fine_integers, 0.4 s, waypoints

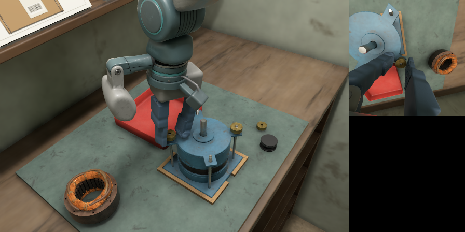R 572 -203 123, 10 9 -99, 72 68 14, 31. Camera 412 180 545, 25 -71 -66, -96 -28 -6
57160,-20269,12340,12171,28237,1924,3082

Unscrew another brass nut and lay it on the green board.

57576,-21413,12330,23111,19622,1374,3082
